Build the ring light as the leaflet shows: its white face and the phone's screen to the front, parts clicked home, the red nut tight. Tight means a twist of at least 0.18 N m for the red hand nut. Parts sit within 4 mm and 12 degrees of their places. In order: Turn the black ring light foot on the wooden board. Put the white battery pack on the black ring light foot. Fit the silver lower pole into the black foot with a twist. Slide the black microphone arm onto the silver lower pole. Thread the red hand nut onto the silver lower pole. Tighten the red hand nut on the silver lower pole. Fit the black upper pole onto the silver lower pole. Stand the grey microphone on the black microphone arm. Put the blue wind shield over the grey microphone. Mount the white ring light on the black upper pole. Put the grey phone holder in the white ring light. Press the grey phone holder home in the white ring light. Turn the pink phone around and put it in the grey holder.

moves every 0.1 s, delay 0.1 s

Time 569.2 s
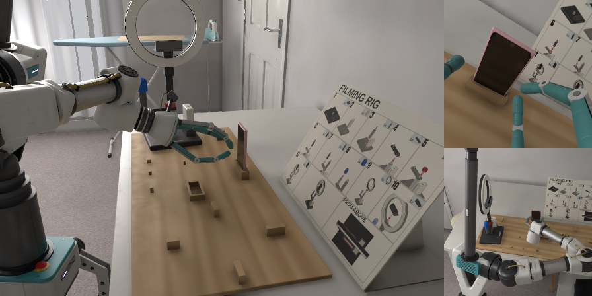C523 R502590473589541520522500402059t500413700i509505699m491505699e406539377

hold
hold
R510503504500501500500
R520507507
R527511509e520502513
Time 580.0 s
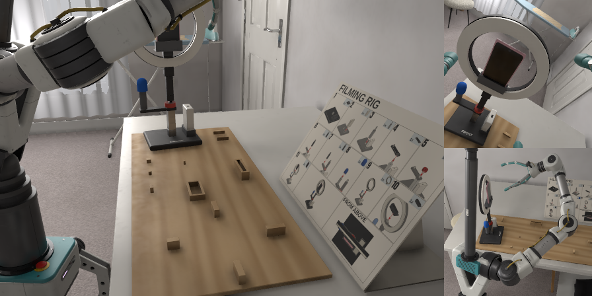C523 R477502515470543585595501532173t500403699i579546700m421546700e436521412

hold
hold
hold
hold
hold
hold
Rt500501500
Rt500502500
Rt500503500
Rt500504500
done
